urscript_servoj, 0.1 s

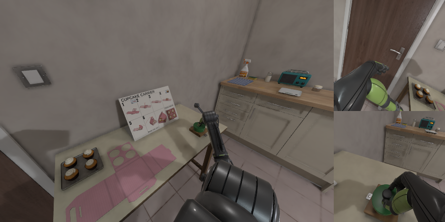R joints -4 36 56 99 10 -82 62, 291 -720 67, 46 -10 -88, -19 -98 1, 9, tips 18 31 124, 16 64 125, 6 45 63, -10 43 55, -22 42 50. L joints 4 25 46 137 71 -86 50, 386 317 246, 46 -76 -46, -88 -44 -16, 96, tips 15 12 123, 21 -106 124, 4 -106 125, -13 -107 122, -28 -104 102. Torso joints 370. Base. Head -51 31. Camera 75 -68 563, 54 -67 -51, -78 -63 0
servoj([-0.0747, 0.6210, 0.9717, 1.7351, 0.1672, -1.4308, 1.0895]) # right
rq_move(232) # right
set_thumb([0.018, 0.031, 0.124]) # right
set_index([0.016, 0.064, 0.125]) # right
set_middle([0.006, 0.045, 0.063]) # right
set_ring([-0.010, 0.043, 0.055]) # right
set_little([-0.022, 0.042, 0.050]) # right
servoj([0.0775, 0.4417, 0.8101, 2.3900, 1.2464, -1.5044, 0.8662]) # left
rq_move(0) # left
set_thumb([0.015, 0.012, 0.123]) # left
set_index([0.021, -0.106, 0.124]) # left
set_middle([0.004, -0.106, 0.125]) # left
set_ring([-0.013, -0.107, 0.122]) # left
set_little([-0.028, -0.104, 0.102]) # left
set_torso([0.370])
set_base([0.000, 0.000, 0.0000])
set_head([-0.8926, 0.5380])

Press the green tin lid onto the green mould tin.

servoj([-0.0706, 0.6220, 0.9691, 1.7278, 0.1721, -1.4469, 1.0878]) # right
rq_move(255) # right
set_thumb([0.018, 0.036, 0.123]) # right
set_index([0.017, 0.059, 0.124]) # right
set_ring([-0.010, 0.044, 0.055]) # right
servoj([0.0792, 0.4434, 0.8087, 2.3910, 1.2456, -1.5050, 0.8689]) # left
set_head([-0.8912, 0.5386])
